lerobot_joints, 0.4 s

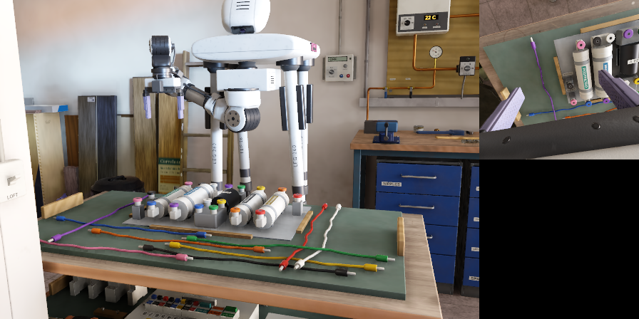R joints 108 108 -54 125 -54 106 -152, 475 -196 311, 0 0 -100, 0 100 0, 110. Torso joints 672. Base. Camera 1784 517 429, -93 -32 -18, -32 95 -2
{"j1.pos": 108.3, "j2.pos": 107.9, "j3.pos": -54.2, "j4.pos": 124.8, "j5.pos": -53.5, "j6.pos": 106.3, "j7.pos": -152.2, "grip.pos": 100, "t1.pos": 671.7, "forward.pos": 0.0, "left.pos": 0.0, "turn_left.pos": 0.0}

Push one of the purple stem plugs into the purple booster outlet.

{"j1.pos": 108.3, "j2.pos": 107.8, "j3.pos": -54.2, "j4.pos": 124.7, "j5.pos": -53.6, "j6.pos": 106.4, "j7.pos": -152.3, "grip.pos": 100, "t1.pos": 671.7, "forward.pos": -1.1, "left.pos": -10.2, "turn_left.pos": 0.0}
